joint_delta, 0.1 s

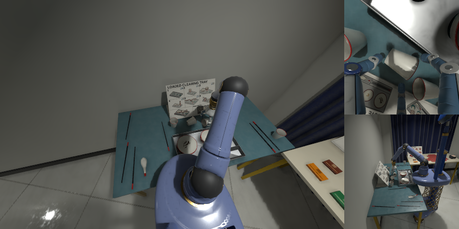R joints 36 51 4 91 -6 39 -124, 488 -278 842, -1 0 -100, -11 99 0, 90, tips 0 -53 147, 46 26 147, -46 26 147. Torso joints 582. Base. Camera 14 133 1600, 61 -14 -78, -23 -97 0

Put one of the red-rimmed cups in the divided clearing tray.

R499530498494496473504501t500499500i500500500m500500500 B500500500
